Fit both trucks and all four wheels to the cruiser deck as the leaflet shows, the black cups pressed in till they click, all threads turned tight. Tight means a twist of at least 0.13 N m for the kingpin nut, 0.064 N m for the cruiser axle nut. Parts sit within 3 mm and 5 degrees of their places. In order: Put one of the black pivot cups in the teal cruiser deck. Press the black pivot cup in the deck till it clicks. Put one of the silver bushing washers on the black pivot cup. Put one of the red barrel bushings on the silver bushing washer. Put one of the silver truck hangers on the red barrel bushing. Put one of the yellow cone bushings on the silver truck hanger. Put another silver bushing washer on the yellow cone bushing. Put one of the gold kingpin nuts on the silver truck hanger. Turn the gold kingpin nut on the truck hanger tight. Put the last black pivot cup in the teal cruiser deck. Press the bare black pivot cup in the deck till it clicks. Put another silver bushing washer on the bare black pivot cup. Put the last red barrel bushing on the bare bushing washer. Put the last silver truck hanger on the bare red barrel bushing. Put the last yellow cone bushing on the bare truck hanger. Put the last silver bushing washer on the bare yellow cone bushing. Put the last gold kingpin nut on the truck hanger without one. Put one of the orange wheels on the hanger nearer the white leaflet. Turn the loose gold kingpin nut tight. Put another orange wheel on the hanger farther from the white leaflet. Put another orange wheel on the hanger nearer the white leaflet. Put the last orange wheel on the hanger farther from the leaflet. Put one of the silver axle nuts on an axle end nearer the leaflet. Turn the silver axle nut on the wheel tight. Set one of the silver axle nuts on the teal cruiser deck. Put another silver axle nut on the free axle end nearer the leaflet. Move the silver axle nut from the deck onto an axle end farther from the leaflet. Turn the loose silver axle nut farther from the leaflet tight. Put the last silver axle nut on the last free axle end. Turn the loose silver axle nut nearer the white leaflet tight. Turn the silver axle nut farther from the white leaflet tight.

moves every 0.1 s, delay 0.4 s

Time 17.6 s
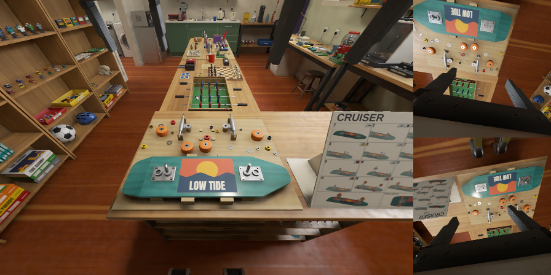C545 R541519311497599513400498491110e602478265 L464523344505599515401503510110e416478280 E500545

R500551529509494502500 L501559500511507499500e484529509
R500552529509495501500 L501557501511506499500e484534511
R499552530510495501500 L500545501508505499500e489529509
R499550529510495500500e501530521 L500531500506504500500e493522506
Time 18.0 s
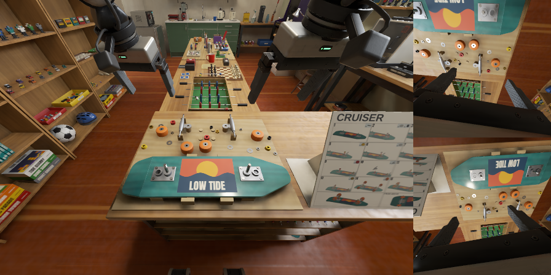C545 R541542324492596525402497482110e606487272 L464549344510595530402503521110e405487281 E500545

R501539523508496500500e502529517 L500515500e496513503
R501526516505498500500
R500513509503499500500 L500500500
R500504503
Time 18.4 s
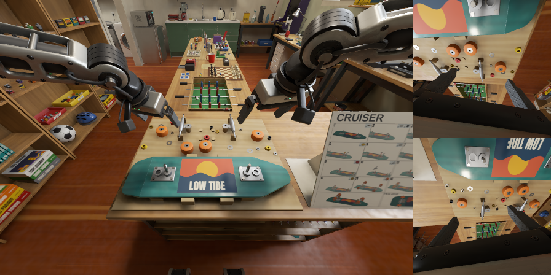C545 R540564337488592538404498473110e606495280 L465573344514590542404501530110e399501285 E500545

hold
hold
R509503506495512504460
R518506511490525507460
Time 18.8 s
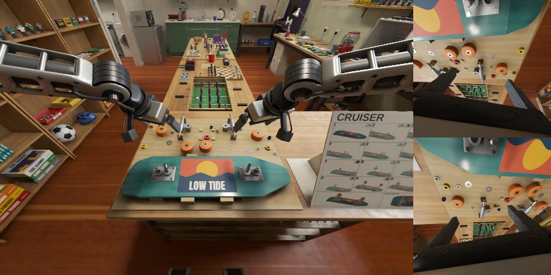C545 R540576344486588544405500469110e606504285 L465577344515588545405500531110e398504286 E500545

R524511515487536509460
R527516517486542509460e492505510
R528519517487545507461
R528519517488546506500
